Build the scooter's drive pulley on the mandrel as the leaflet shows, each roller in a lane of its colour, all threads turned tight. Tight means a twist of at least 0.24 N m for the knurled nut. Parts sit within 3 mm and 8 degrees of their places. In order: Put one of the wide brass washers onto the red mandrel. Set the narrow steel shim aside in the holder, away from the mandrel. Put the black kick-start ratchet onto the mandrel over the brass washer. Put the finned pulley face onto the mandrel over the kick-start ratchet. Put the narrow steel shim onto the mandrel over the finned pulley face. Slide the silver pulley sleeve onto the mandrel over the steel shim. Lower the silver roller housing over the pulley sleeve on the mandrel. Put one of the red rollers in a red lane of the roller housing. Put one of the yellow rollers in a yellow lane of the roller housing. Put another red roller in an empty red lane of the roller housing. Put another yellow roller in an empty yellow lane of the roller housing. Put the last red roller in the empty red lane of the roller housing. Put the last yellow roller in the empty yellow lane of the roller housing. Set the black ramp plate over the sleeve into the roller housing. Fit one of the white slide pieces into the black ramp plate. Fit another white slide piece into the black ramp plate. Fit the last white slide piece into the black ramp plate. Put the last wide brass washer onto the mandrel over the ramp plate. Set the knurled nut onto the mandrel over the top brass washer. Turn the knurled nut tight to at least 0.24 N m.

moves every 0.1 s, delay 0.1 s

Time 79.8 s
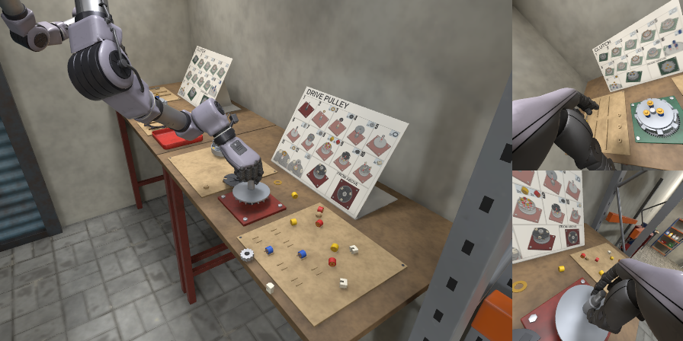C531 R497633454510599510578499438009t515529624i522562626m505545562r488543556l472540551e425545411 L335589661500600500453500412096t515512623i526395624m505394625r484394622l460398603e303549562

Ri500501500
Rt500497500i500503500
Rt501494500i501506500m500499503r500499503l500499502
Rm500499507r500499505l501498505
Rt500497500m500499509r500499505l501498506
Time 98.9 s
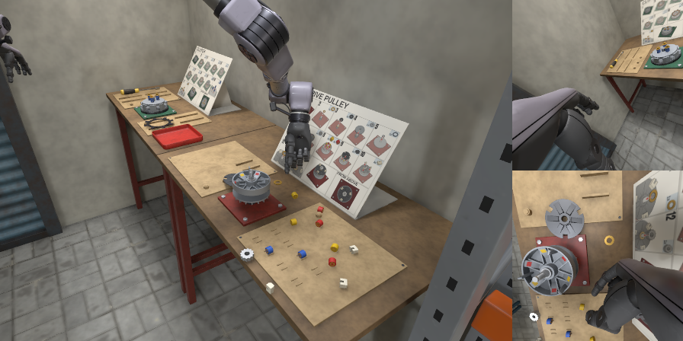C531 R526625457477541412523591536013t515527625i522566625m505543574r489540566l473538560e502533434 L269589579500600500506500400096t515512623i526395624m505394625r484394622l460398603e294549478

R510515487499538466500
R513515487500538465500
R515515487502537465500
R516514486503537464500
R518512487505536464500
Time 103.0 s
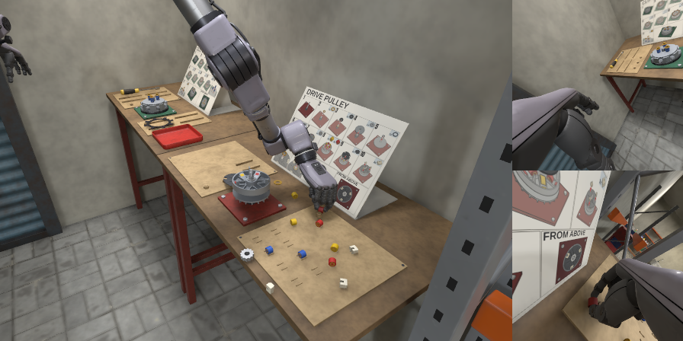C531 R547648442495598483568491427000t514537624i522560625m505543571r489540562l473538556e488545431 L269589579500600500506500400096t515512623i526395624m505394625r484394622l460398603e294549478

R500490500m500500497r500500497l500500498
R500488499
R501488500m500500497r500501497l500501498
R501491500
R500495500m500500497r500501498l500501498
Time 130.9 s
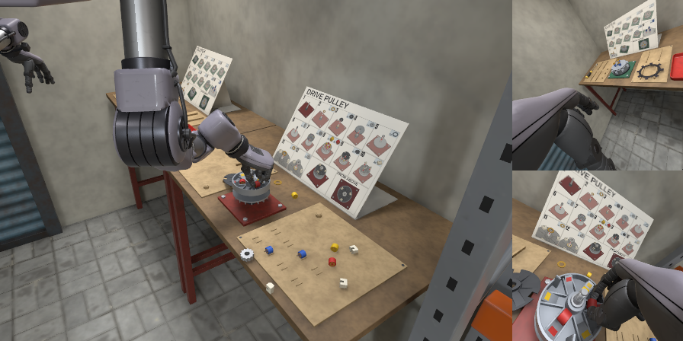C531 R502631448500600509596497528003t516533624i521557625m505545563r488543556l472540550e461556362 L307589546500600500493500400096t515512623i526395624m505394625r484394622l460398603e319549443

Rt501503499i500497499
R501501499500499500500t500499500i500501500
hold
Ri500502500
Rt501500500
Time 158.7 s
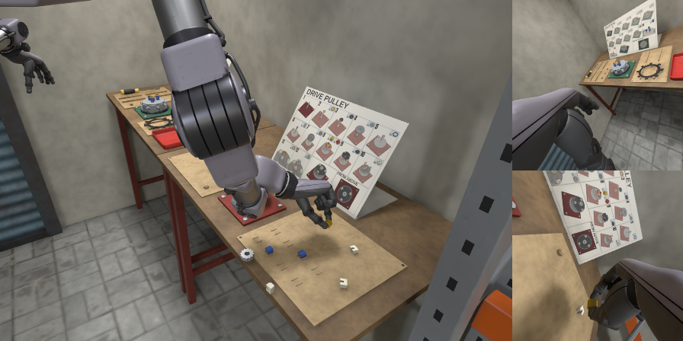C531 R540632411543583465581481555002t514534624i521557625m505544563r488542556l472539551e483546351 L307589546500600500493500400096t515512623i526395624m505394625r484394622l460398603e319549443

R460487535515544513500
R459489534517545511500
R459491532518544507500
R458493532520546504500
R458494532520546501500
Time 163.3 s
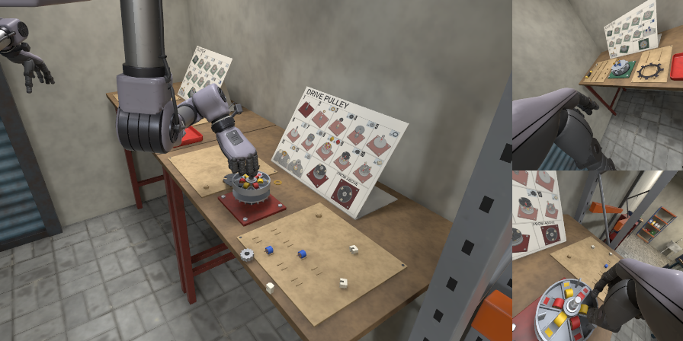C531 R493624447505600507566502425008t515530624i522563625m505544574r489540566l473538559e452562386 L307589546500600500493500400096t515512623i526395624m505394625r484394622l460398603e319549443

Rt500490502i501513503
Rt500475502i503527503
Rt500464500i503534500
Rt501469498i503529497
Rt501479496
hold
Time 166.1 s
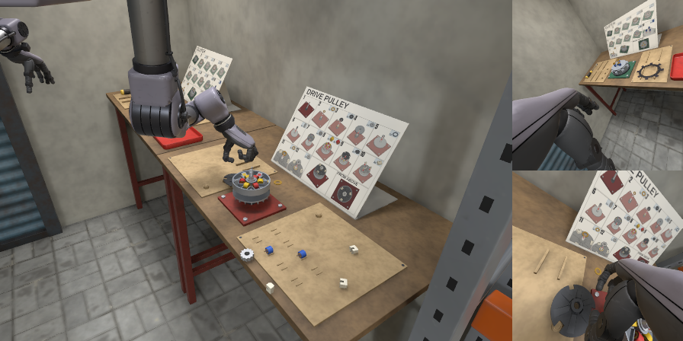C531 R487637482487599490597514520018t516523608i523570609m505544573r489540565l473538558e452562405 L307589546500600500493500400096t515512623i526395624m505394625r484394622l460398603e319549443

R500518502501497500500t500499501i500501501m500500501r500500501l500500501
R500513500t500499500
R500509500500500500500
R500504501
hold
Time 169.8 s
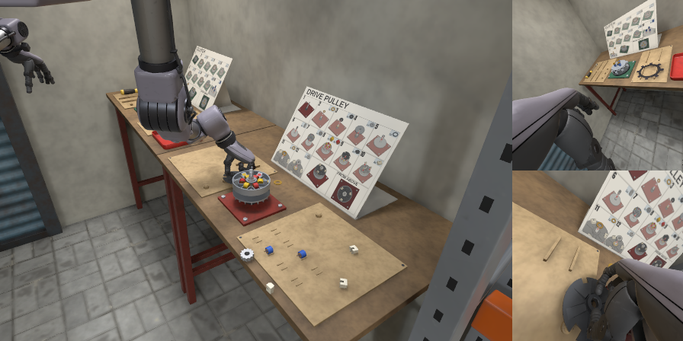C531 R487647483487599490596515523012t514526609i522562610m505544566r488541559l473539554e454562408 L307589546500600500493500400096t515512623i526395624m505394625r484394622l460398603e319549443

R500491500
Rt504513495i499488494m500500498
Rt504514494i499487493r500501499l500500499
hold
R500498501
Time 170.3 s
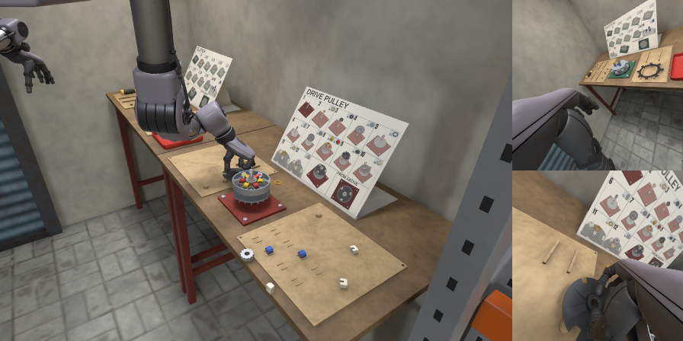C531 R487645483487599490596515523012t514526609i522562610m505544564r488543557l472540552e453562407 L307589546500600500493500400096t515512623i526395624m505394625r484394622l460398603e319549443

R500493501
R500486500m500501499r500500499l500501499
R501475500
R501466499500499500500
R503459496501496499500
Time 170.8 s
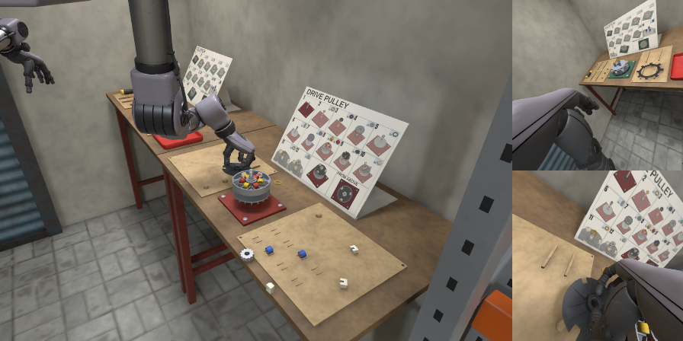C531 R487635483487599491596514523013t514526609i522562610m505545563r488543556l472540551e452562404 L307589546500600500493500400096t515512623i526395624m505394625r484394622l460398603e319549443

R505460488501492498500
R509466477502487497500
R512474468504483496500
R515483462505481496500
R516489460505481496500
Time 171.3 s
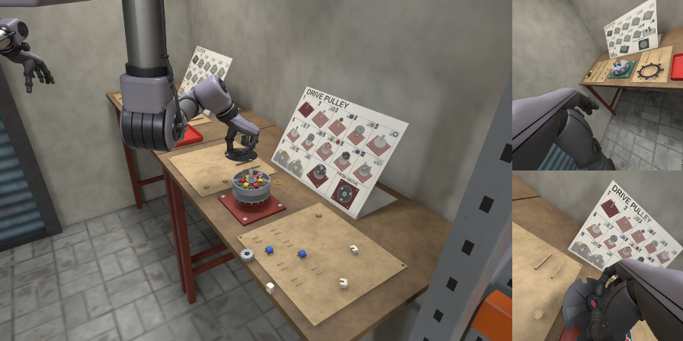C531 R492620470495600494588507546013t514526609i522562610m505545563r488543556l472541551e454562382 L307589546500600500493500400096t515512623i526395624m505394625r484394622l460398603e319549443

R516495461505482496500
R515501463504485497500
R511506473503490499500
R506508486
R502506495
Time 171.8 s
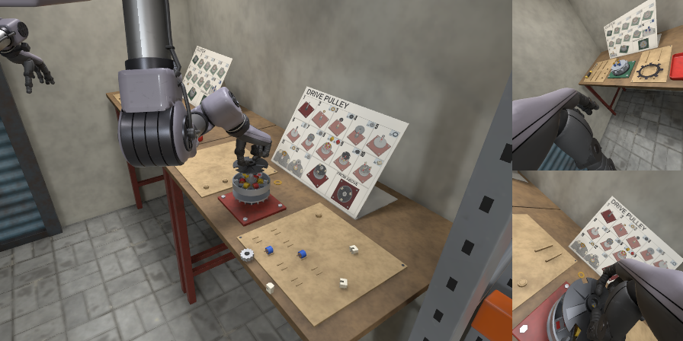C531 R498621455500600499576501565013t514526609i522562610m505545563r488543556l472541551e463555361 L307589546500600500493500400096t515512623i526395624m505394625r484394622l460398603e319549443

R500502499500500500500
hold
hold
hold
Rt505515494
R500501500
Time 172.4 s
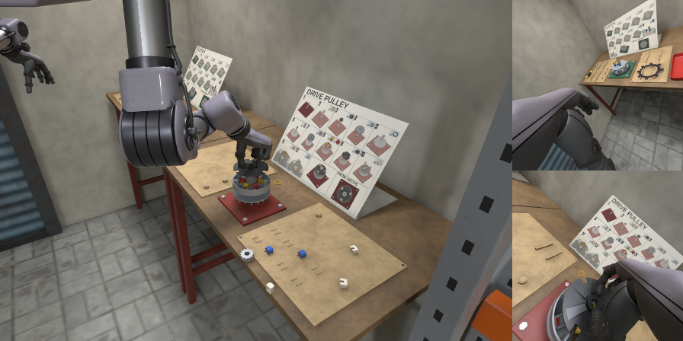C531 R498621455500600499576501565013t514526609i522562610m505545563r488543556l472541551e463555361 L307589546500600500493500400096t515512623i526395624m505394625r484394622l460398603e319549443

R501504500
R501506500
R501506500
R500508500
R499511500
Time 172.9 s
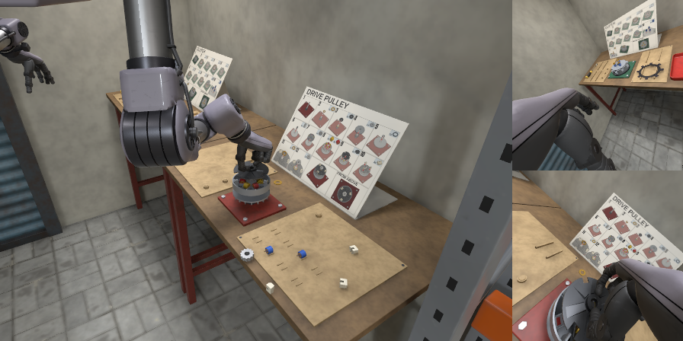C531 R498625454500600499576501565013t515526610i522562610m505545563r488543556l472541551e463555362 L307589546500600500493500400096t515512623i526395624m505394625r484394622l460398603e319549443

R499511500
R500509500
R501507500
R501507500
R500506501t502508497i499493497
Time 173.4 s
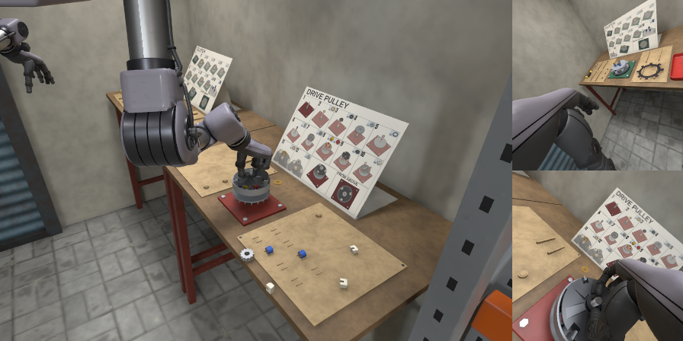C531 R498629454500600499576501565013t515526610i522562610m505545563r488543556l472541551e463556363 L307589546500600500493500400096t515512623i526395624m505394625r484394622l460398603e319549443

R500503501t499500500i500499500
Rt500499500i500501500
hold
Rt501498500i500502500
Ri500502500
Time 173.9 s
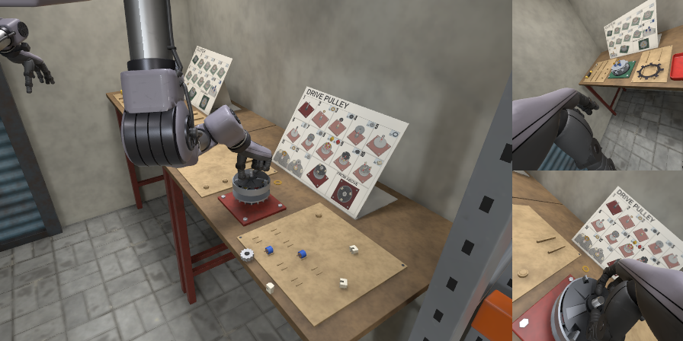C531 R498630455500600499576501565015t515525609i522563610m505545563r488543556l472541551e463556363 L307589546500600500493500400096t515512623i526395624m505394625r484394622l460398603e319549443

Rt500495500i500506500m500500501
Rt500496499i501507499m500499505r500498504l500498504
Rt500499499m500500506r500497506l500499504
Rm500500506r500498508l500499504
Rt500502500i500501500m500500505l500499505
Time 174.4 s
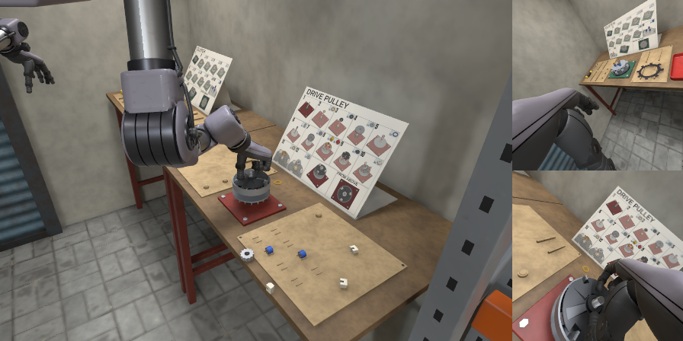C531 R498630455500600499576501565021t515521609i523570609m505545569r489540562l473539555e463556363 L307589546500600500493500400096t515512623i526395624m505394625r484394622l460398603e319549443

Rm500499504r500500504
Rt500501500m500499504l500499504
hold
Rr500500501
R500498500
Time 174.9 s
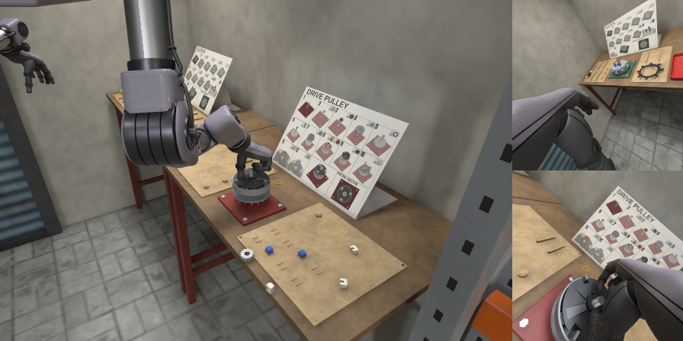C531 R498630455500600499576501565020t515523609i523570609m505544574r489540566l473538559e463556363 L307589546500600500493500400096t515512623i526395624m505394625r484394622l460398603e319549443

R500493500
R500486500
R500480500
R500479500
R500483500
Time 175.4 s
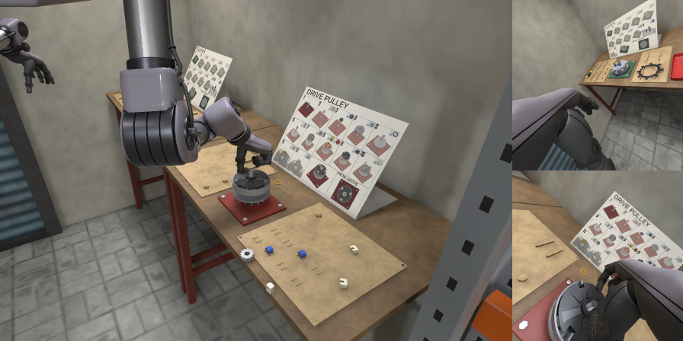C531 R498623455500600499576501565020t515523609i523570609m505544574r489540566l473538560e463555361 L307589546500600500493500400096t515512623i526395624m505394625r484394622l460398603e319549443

R500490500
R500496500
hold
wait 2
Rt500498504i500504506
Rt500489512i501514514
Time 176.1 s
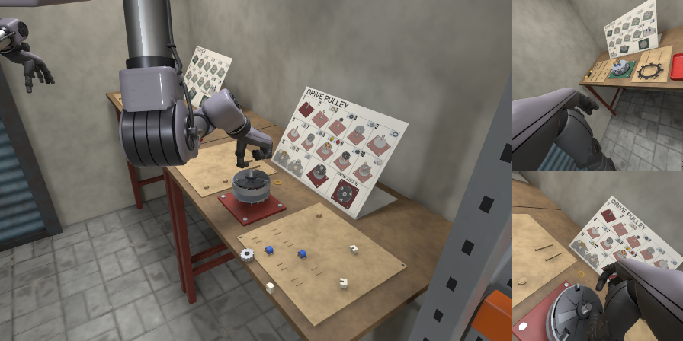C531 R498620455500600499576501565020t515523609i523570610m505544574r489540566l473538560e463555361 L307589546500600500493500400096t515512623i526395624m505394625r484394622l460398603e319549443

Rt500476515i502526515
Rt500471510i502526509
Rt500475503i502520501
hold
hold
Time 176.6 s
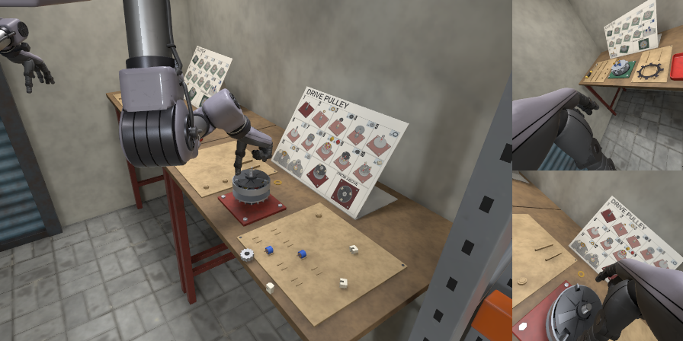C531 R498620455500600499576501565068t515491624i526603625m505544574r489540566l473538560e463555361 L307589546500600500493500400096t515512623i526395624m505394625r484394622l460398603e319549443

Ri500501500
hold
hold
R501497492500497500500t500502500i499494501
R502495482501493501500t500505501i499491501
R505496468502479503500t500508502i499489501
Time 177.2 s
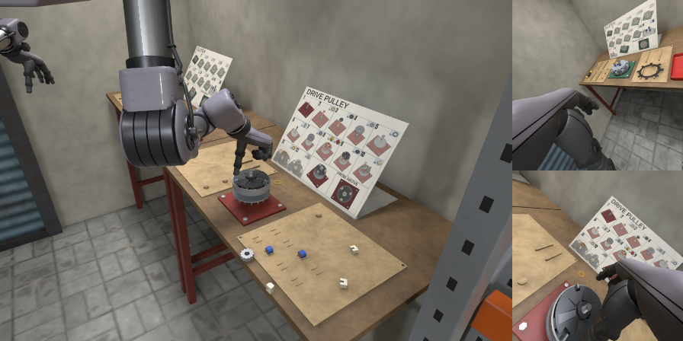C531 R498619453500600499574501567069t515489623i526601625m505544574r489540566l473538560e465553356 L307588546500600500493500400096t515512623i526395624m505394625r484394622l460398603e319549443

R507497460502465505500t500510501i499490500
R507498459502454507500t500511501i499489500
R505500465501451508500t500511500i499489500
R504501473500455508500t500510500i499489500
R504501479500461507500t500510500i499489500
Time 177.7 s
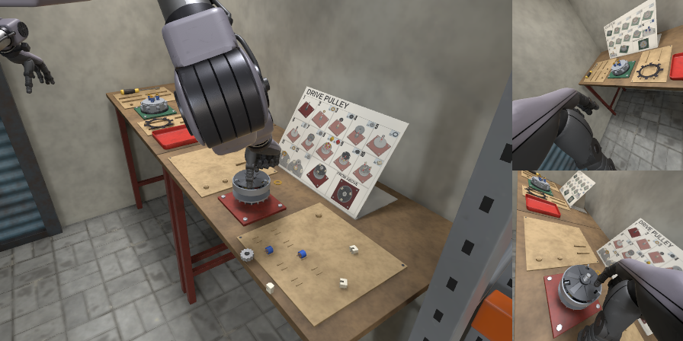C531 R500619434490600498516503599046t515504625i524584626m505544574r489540566l473538560e500528341 L308589546500600500493500400096t515512623i526395624m505394625r484394622l460398603e319549443

R504501481499463506500t500510500i499489500
R504502481497465506500t500509500i499489500
R503502481496465505500t500508500i500495500
R503503481496464505500t500508500i500495500
R502502480495461505500t500509500i500496500
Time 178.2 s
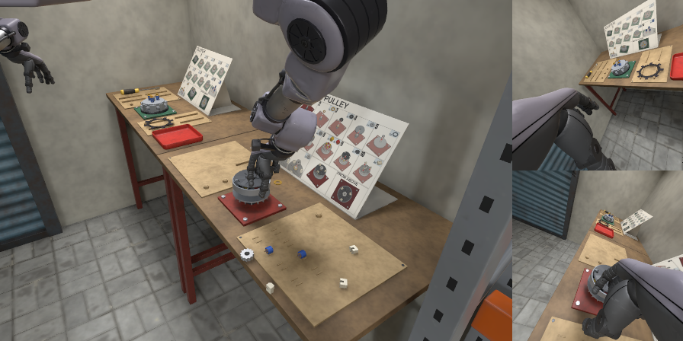C531 R502620424486598487454505589025t515517625i523570626m505544574r489540566l473538560e526512356 L307589546500600500493500400096t515512623i526395624m505394625r484394622l460398603e319549443

R502503477493454505500t500500499i500497499
R502504474492449505500t500507499i499491498m500500499r500500499l500500499
R501505473491449504500t500502500i500499500m500499500r500499500l500499500
R501506473491449501500t500504500i500501501r500499500
R501507473491449499500t500502499i500501500r500500501
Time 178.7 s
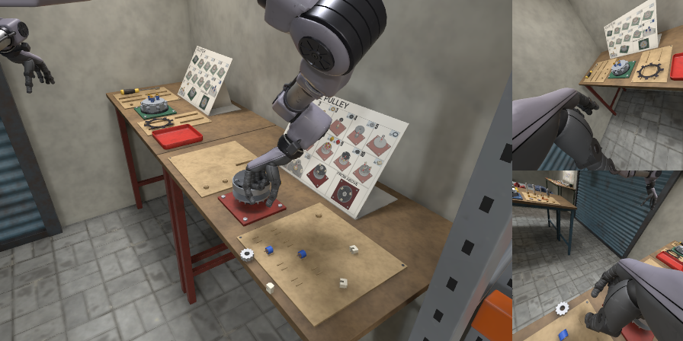C531 R503622410498595468404507526014t515525624i522563625m505543574r489540566l473538559e520526362 L307589546500600500493500400096t515512623i526395624m505394625r484394622l460398603e319549443

R500508472491448497500t500502500i500502500
R500509471491448496500m500501500r500501500
R499510471492449494500
R499509472493451493500
R499509471494451492500
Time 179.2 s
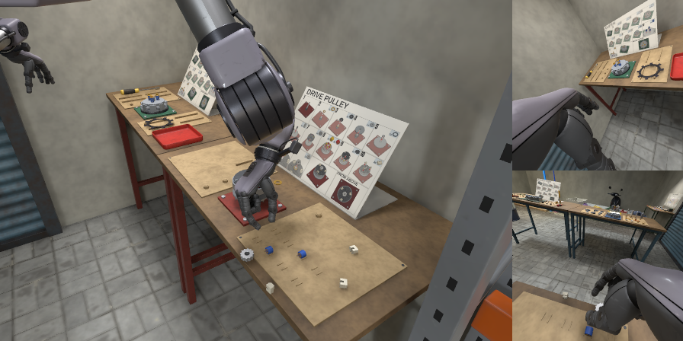C531 R504627396534589470420511440014t515527624i522566625m505544574r489540566l473537560e487548358 L307589546500600500493500400096t515512623i526395624m505394625r484394622l460398603e319549443

R499510468495449491500
R500511468496449490500
R501513468498449490500
R503517468500449490500
R503524467501452491500
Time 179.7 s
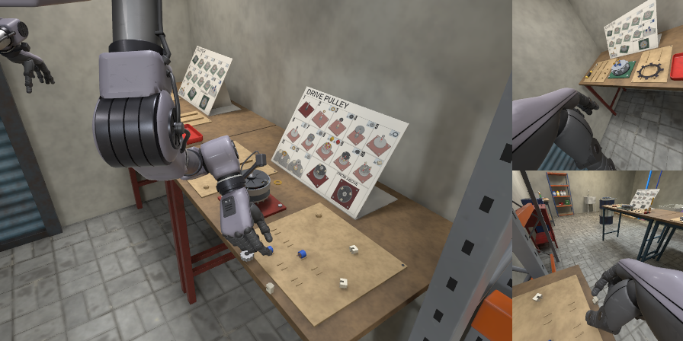C531 R506633381558581508497512401014t515527624i522566625m505544574r489540566l473537560e456544342 L307589546500600500493500400096t515512623i526395624m505394625r484394622l460398603e319549443

R502528470502459494500
R499526480502475498500
R499520490501488500500
R499511498
hold
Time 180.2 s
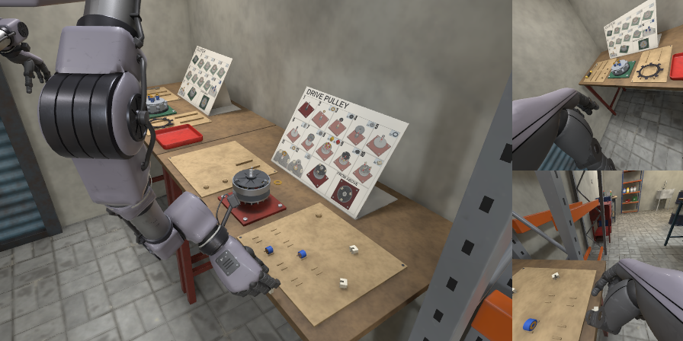C531 R506644372553576537545513411014t515527624i522566625m505544574r489540566l473537560e455540337 L307589546500600500493500400096t515512623i526395624m505394625r484394622l460398603e319549443

hold
R500507499
R500514499
R500516500
R500514501
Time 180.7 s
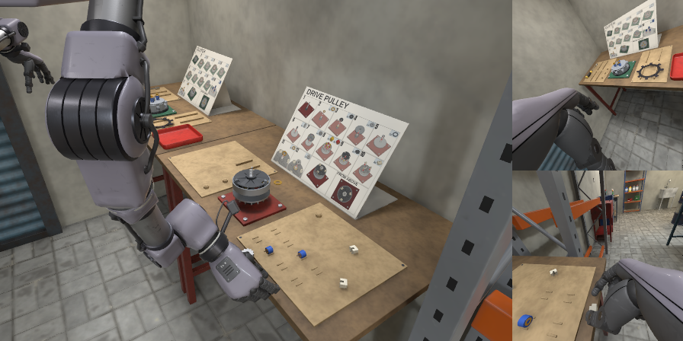C531 R506648372552577537545513411014t515527624i522566625m505544574r489540566l473537560e455542340 L307589546500600500493500400096t515512623i526395624m505394625r484394622l460398603e319549443

R500510500
R500507500
R500504500
hold
hold
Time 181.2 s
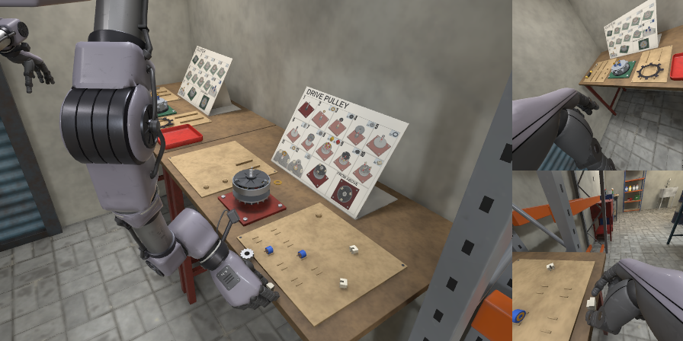C531 R506652372552577537545513411014t515527624i522566625m505544574r489540566l473537560e455544343 L307589546500600500493500400096t515512623i526395624m505394625r484394622l460398603e319549443

Rt500502500i500499500
Rt500505500i500496500
hold
Rt500504500i500496500
Rt500504500i500496500
Rt500504500i500496500
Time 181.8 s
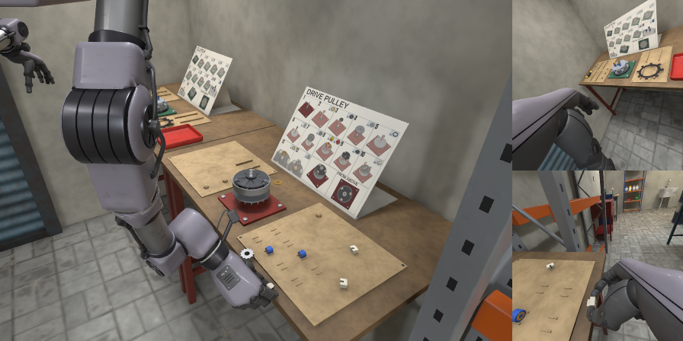C531 R506652372552577537545513411006t516532624i522562625m505544574r489540566l473537560e455544343 L307589546500600500493500400096t515512623i526395624m505394625r484394622l460398603e319549443

Rt499504500i499496500
Rt499501500i500499500
Rt500505498i500496498m500500499r500500499l500501499
Rt500509497i499492497m500500497r500500497l500500498
Rt501512496i499489496l500500497
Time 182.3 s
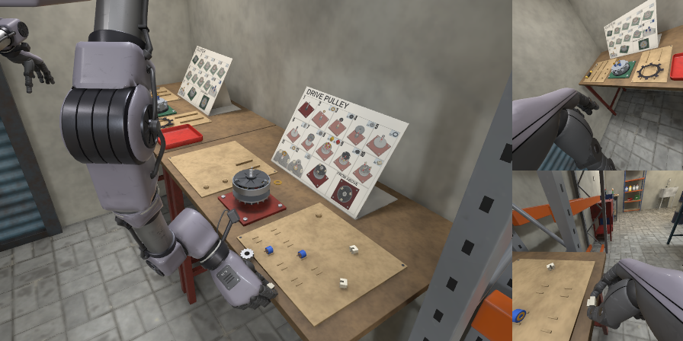C531 R506652372552577537545513411003t515534624i522559625m505544573r489540565l473538559e455544343 L307589546500600500493500400096t515512623i526395624m505394625r484394622l460398603e319549443

R500498500t501509497i500492497m500500497r500500497
R500496499t501505499i500495499m500500497r500500497l500500497
R500493499t502504499i500496499m500500497
R500490500m500500497r500500497
R500488500t501504499m500500497r500501498l500501499
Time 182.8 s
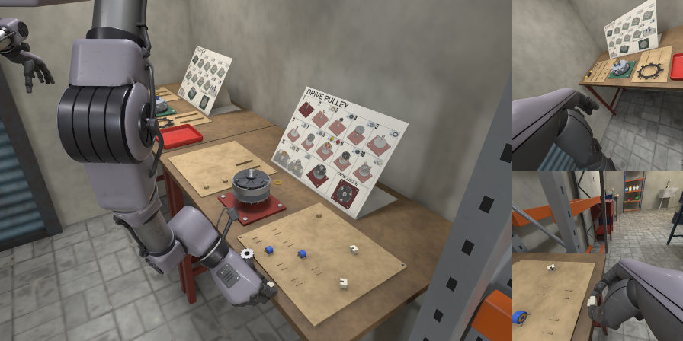C531 R506650372552577537545513411003t515534624i522560625m505544569r489540561l473537555e455543341 L307589546500600500493500400096t515512623i526395624m505394625r484394622l460398603e319549443

R500489500
R500492500
R500497500
hold
hold
R504499508499504500500
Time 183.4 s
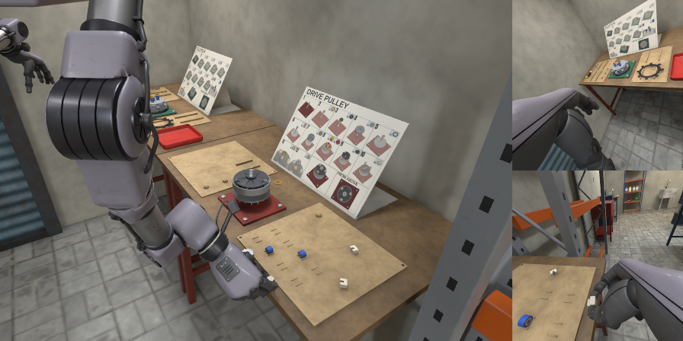C531 R506646372552577537545513411003t515534624i522560625m505544566r488541559l473538554e455541338 L307589546500600500493500400096t515512623i526395624m505394625r484394622l460398603e319549443

R508498516497510500500
R511496527494522501500t501505499m500500501l500501500
R511495531491533503500t501506499i499494498m500501500l500501499
R509496533490539504500t501507498i499493497m500500499r500501499
R508496531490541504500t501508498i499491497m500500497r500501498l500501498
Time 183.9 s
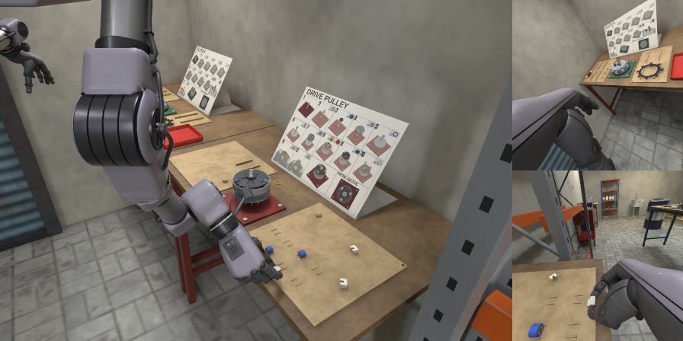C531 R511645381558580511511505401003t515534624i522559625m505544566r488541559l473539554e460551353 L307589546500600500493500400096t515512623i526395624m505394625r484394622l460398603e319549443

R508496528491543503500t502509497i499491497m500500497l500501498
R509496527492544502500t502510497i499490497r500501498
R510496527493544501500i499490496
R510496526495544500500l500500499
R511496525497544499500r500500499
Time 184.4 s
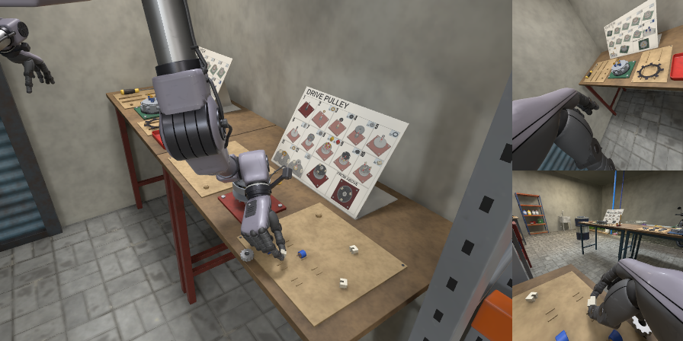C531 R515643393543581460441492420002t515535624i521559625m505545563r488543557l472540552e481559382 L307589546500600500493500400096t515512623i526395624m505394625r484394622l460398603e319549443

R511496523498544497500
R511496523499545495500
R511496522500544493500
R511497521502544491500
R511497520503543490500
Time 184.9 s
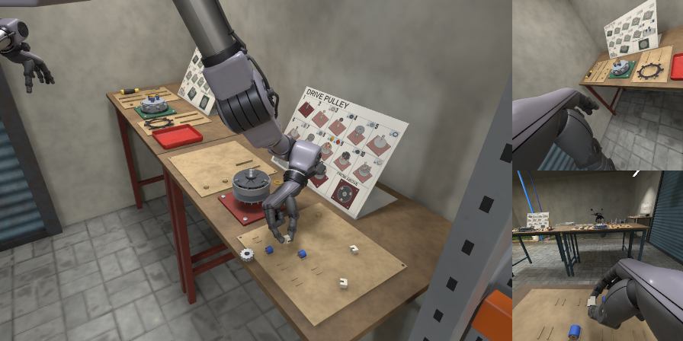C531 R519641404509578438402498483002t515535624i521559625m505545563r488543556l472540551e500552397 L307589546500600500493500400096t515512623i526395624m505394625r484394622l460398603e319549443

R511497518504543487500
R511498516505541485500
R510498514507540483500
R510498513508539481500t503510497
R509499511509538479500
